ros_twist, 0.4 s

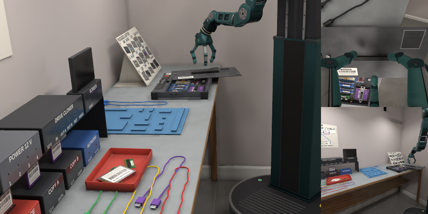R 33 -482 103, 0 0 -100, -36 93 0, 80, tips 0 -55 152, 39 22 151, -39 23 151. Base. Camera 1638 1096 602, -60 -74 -31, -76 64 -6

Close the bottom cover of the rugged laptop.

twist: {linear: {x: 0.001, y: 0.000, z: 0.000}, angular: {x: 0.00, y: 0.01, z: -0.01}}
gripper: {position: 0.046}
thumb: {thumb_x: 0.000, thumb_y: 0.035, thumb_z: -0.020}
index: {index_x: -0.031, index_y: -0.018, index_z: -0.028}
middle: {middle_x: 0.033, middle_y: -0.019, middle_z: -0.028}
cmd_vel: {linear: {x: 0.000, y: 0.000}, angular: {z: 0.000}}
